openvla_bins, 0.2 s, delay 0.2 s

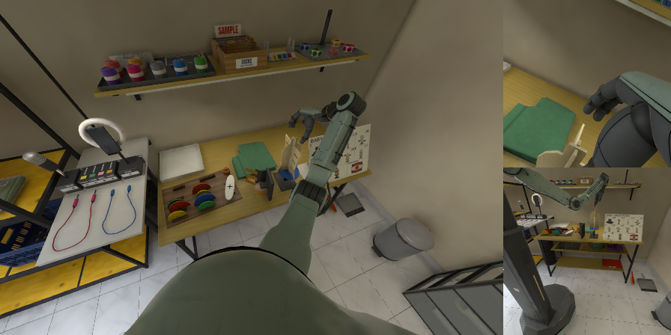R 216 -166 791, -27 60 75, -30 -80 53, 90, tips 19 1 148, 31 111 150, 9 110 150, -13 49 80. Base. Head -10 49. Camera 1679, 0 -65 -76

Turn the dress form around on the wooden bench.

127 131 131 129 125 98 199 128 128 128 128 128 128 128 128 128 128 128 128 128 128 128 128 128
